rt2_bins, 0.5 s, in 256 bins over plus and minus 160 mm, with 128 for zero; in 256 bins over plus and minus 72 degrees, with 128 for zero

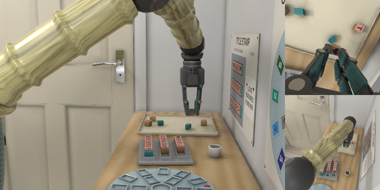R 813 -92 888, 2 0 -100, 86 -51 2, 21. Camera 147 -1005 1150, 45 87 -18, 89 -46 -1

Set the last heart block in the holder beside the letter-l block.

0 47 35 127 129 128 132 215
